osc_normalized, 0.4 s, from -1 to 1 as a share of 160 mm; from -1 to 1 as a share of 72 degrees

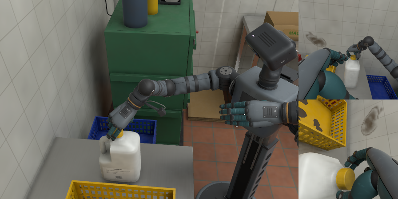R 597 -276 265, 11 -40 -91, 97 26 0, 54, tips 15 12 125, 24 82 126, 7 82 125, -10 41 66, -21 39 60. L 343 60 472, -15 -73 -66, -87 41 -26, 96, tips 15 12 123, 21 -106 124, 4 -106 125, -13 -107 122, -28 -104 102. Camera 976 387 1073, -48 -59 -65, -77 64 -1

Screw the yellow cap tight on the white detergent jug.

[-0.006, -0.001, 0.002, 0.001, 0.004, 0.427, -0.13, 0.000, 0.000, 0.000, 0.000, 0.000, 0.000, 0.000, 0.000, 0.000, 0.000, 0.000, 0.000, 0.000, 0.000, 0.000, 0.000, -0.003, 0.000, 0.000, 0.000, 0.000, -1.00, 0.000, 0.000, 0.000, 0.000, 0.000, 0.000, 0.000, 0.000, 0.000, 0.000, 0.000, 0.000, 0.000, 0.000, 0.000]
